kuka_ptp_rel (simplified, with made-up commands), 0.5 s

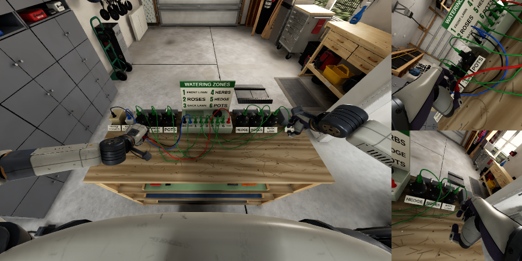R joints -8 81 1 123 48 -64 64, 472 -411 1053, 4 10 -99, 93 -38 0, 10, tips 18 29 106, 18 65 108, 6 44 74, -9 40 66, -21 39 60. L joints 66 69 -102 130 0 -58 75, 484 254 982, 33 16 -93, -91 29 -28, 2, tips 17 -35 106, 20 -59 109, 7 -45 62, -10 -43 55, -22 -42 50. Torso joints 815. Base. Head 0 53. Camera 124 0 1518, 60 0 -80, 0 -100 0

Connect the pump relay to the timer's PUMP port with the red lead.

R: PTP_REL {A1 -0.07, A2 0.04, A3 0.08, A4 0.01, A5 0.04, A6 0.01, A7 0.01}
R: GRIP(10.3)
L: PTP_REL {A1 -0.09, A2 1.33, A3 6.30, A4 2.48, A5 9.50, A6 -0.23, A7 13.44}
L: GRIP(0.3)
